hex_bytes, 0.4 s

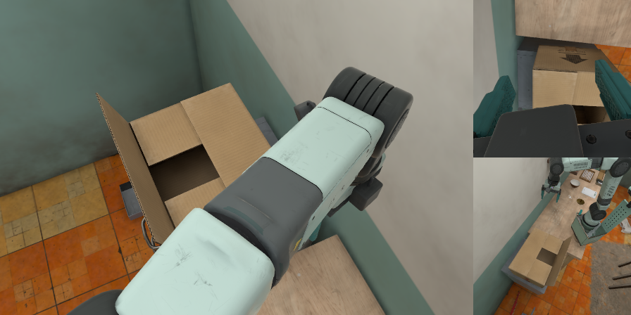R 122 568 257, 2 100 -2, -76 1 -65, 94. Camera 1910, -3 85 52, 100 3 0

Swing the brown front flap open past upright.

5C88068EB833A41263000
